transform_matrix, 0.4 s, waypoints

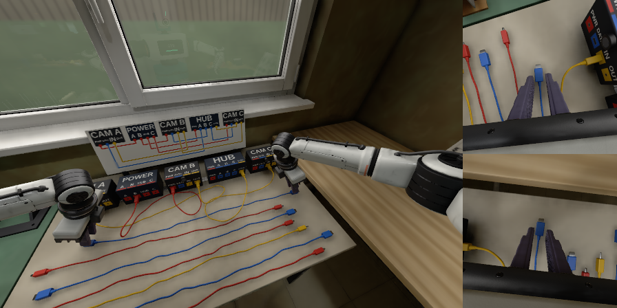R 572 -212 45, 13 -37 -92, -94 -35 0, 23. L 316 477 46, -10 38 -92, 97 25 0, 23. Base. Camera 154 7 563, 76 7 -65, 9 -100 0
right matrix: 0.323 -0.937 0.134 0.572 -0.863 -0.350 -0.365 -0.212 0.389 0.002 -0.921 0.045; gripper: 0.023
left matrix: -0.228 0.969 -0.095 0.316 0.891 0.247 0.382 0.477 0.394 0.002 -0.919 0.046; gripper: 0.023
base: 0.000 0.000 0.000

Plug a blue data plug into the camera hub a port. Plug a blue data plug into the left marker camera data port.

right matrix: 0.325 -0.936 0.136 0.575 -0.862 -0.352 -0.365 -0.221 0.389 0.001 -0.921 0.022
left matrix: -0.173 0.982 -0.073 0.311 0.903 0.188 0.386 0.487 0.393 0.001 -0.919 0.021
